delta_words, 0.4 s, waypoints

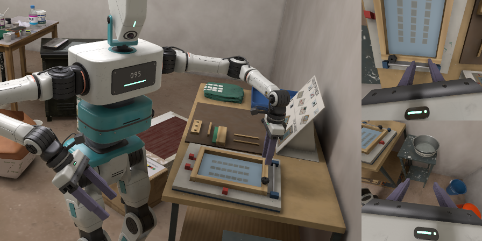R -139 727 894, 71 71 -6, -8 0 -100, 80. L 419 804 1346, 1 100 0, -2 0 100, 42. Base. Camera 1719, 4 45 89, 100 -9 0

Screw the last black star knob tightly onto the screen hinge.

R right 0 tipaway 0 open 1 L right 20 down 3 away 101 ccw 28 B499500500
